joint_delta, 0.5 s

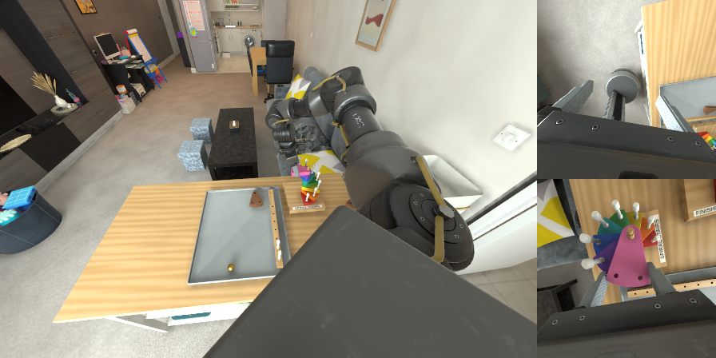R joints 104 53 -135 79 -74 6 -118, 466 -591 195, -19 -25 -95, -78 62 0, 67. L joints 138 40 -125 120 -71 29 -170, 450 299 429, 0 0 -100, 44 -90 0, 110. Torso joints 916. Base. Head -45 45. Camera 108 -58 755, 50 -50 -71, -71 -71 0

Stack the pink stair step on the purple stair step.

R497499500499502499500514 B500500500
